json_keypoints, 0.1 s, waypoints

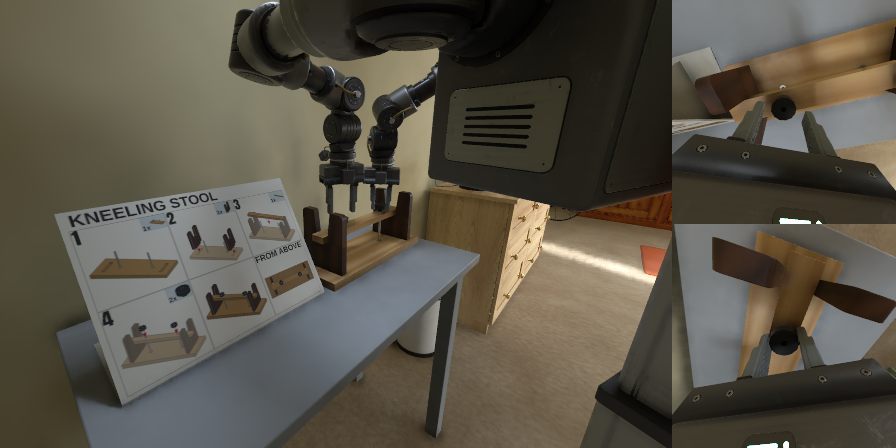R 621 -92 142, 0 0 -100, -61 -79 0, 36. L 549 84 173, 4 -1 -100, -8 -100 1, 54. Base. Camera -156 438 393, 86 -41 -32, -43 -90 0
{"right": {"points": [621.9, -91.3, 262.3, 638.6, -69.5, 142.1, 604.1, -113.7, 142.4]}, "left": {"points": [544.3, 85.9, 292.7, 546.6, 47.6, 173.1, 552.3, 121.2, 172.5]}, "base": [0.0, 0.0, 0.000]}

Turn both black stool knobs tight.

{"right": {"points": [620.9, -91.7, 262.5, 628.0, -84.2, 142.5, 615.5, -99.9, 142.5]}, "left": {"points": [547.6, 85.0, 292.0, 546.0, 47.8, 172.1, 550.3, 121.5, 171.9]}}
